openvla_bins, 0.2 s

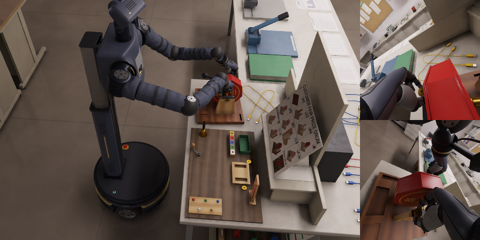R 244 -148 2018, -2 69 72, 45 -64 63, 9, tips 15 29 124, 15 62 126, 6 44 70, -10 40 62, -21 39 56. L 306 -256 2123, -3 68 73, -94 24 -25, 9, tips 15 -29 124, 16 -63 125, 6 -44 71, -10 -40 63, -21 -39 57. Base. Camera 1535, 2 -69 -73

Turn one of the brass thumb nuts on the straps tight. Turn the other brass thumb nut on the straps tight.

127 128 128 126 164 166 0 128 128 128 128 128 128 128 128 127 128 128 127 128 128 127 128 128 127 126 163 167 0 128 128 128 128 129 128 128 128 127 128 128 127 129 127 126 128 128 128
